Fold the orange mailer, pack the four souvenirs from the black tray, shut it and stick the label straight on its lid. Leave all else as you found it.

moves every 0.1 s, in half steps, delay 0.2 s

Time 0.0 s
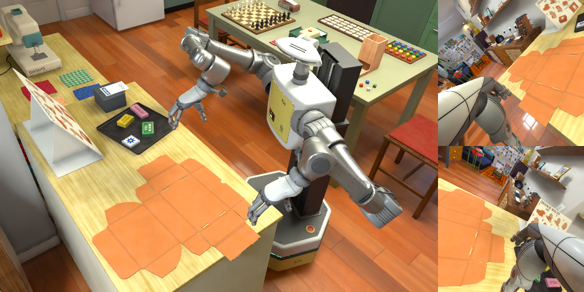C542 R480724532500600500405500468104t509490633i525612635m507613635r489613631e480686624 L548727434500600500595500531104t509510633i525388635m506387635r489387631e638733446

R503498503 L503498503
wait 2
R500500503e497498497 Le501498502
Re497496497
Re496496498 Le504496502
Re495494497 L501500502e504494502
Re495492497 Le504494502
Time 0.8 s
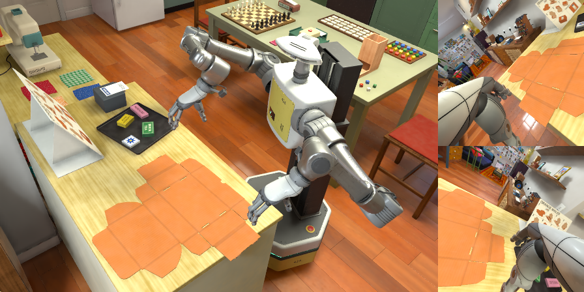C542 R480724532500600500405500468104t509490633i525612635m507613635r489613631e480685624 L548727434500600501595500531104t509510633i525388635m506387635r489387631e639733446

Re495492497 Le504494502
Re495490497 Le505492503
Re495486497 Le508490504
Re495486497 L501498504e508490504
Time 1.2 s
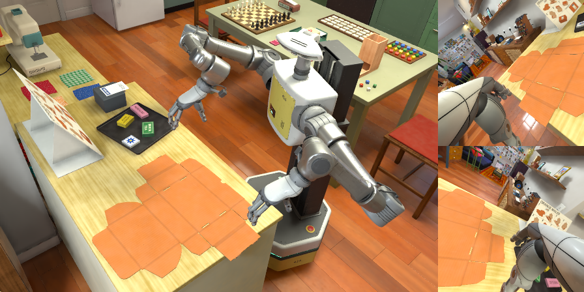C542 R480724532500600500405500468104t509490633i525612635m507613635r489613631e479684624 L548727434500600500595500531104t509510633i525388635m506387635r489387631e640732447

Re492486496 Le507490505
Re492486496 Le508488507
Re492484496 Le511486507
Re493482495 Le509486508
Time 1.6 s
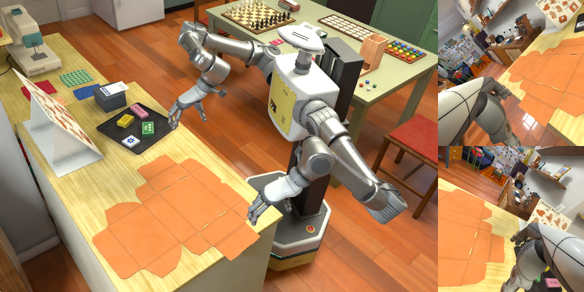C542 R480724532500600500405500468104t509490633i525612635m507613635r489613631e478680624 L548727434500600500595500532104t509510633i525388635m506387635r489387631e641730448

Re493482495 Le509484508
Re493482495 Le509486508
R503500503e493482495 Le509486508
Re493482495 Le509484508
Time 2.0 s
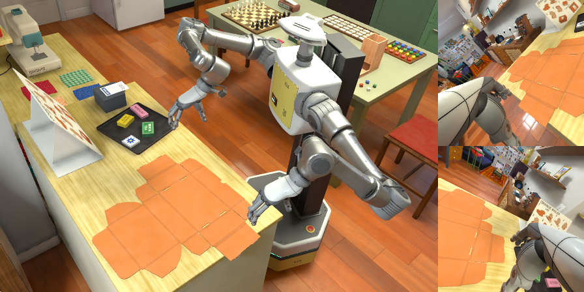C542 R480724532500600500405500468104t509490633i525612635m507613635r489613631e476675623 L548727434500600500595500532104t509510633i525388635m506387635r489387631e644726450

Re493484495 Le509482508
Re493484495 Le509484508
Re495484494 Le508484509
Re495482494 Le509482511
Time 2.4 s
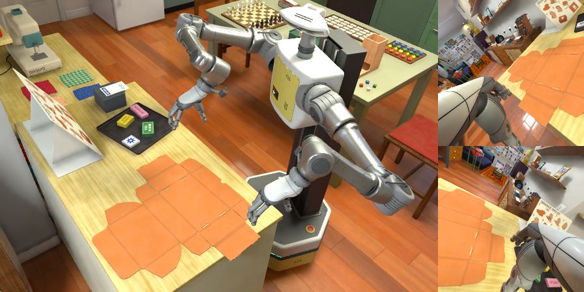C542 R480724532500600500405500468104t509490633i525612635m507613635r489613631e474672623 L548727434500600500595500532104t509510633i525388635m506387635r489387631e646723451

Re495482494 Le509480511
Re495482494 L503498503e509480511
Re496482495 Le509480511
Re496484495 Le506482511
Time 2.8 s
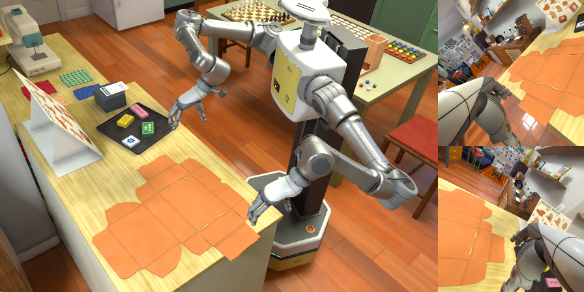C542 R480724532500600500405500468104t509490633i525612635m507613635r489613631e473668622 L548727434500600501595500532104t509510633i525388635m506387635r489387631e648720454

Re496484495 Le506482511
Re498484494 Le506480511
Re498486494 Le504480512
Re498484494 Le504480512
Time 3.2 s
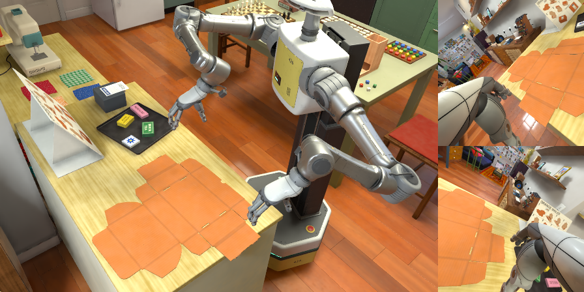C542 R480724532500600500405500468104t509490633i525612635m507613635r489613631e472663622 L548727434500600501595500532104t509510633i525388635m506387635r489387631e650715456

Re498482494 L503496503e504480512
Re498484494 Le504480512
R501496502e499486496 Le503482510
Re499490496 Le502484509
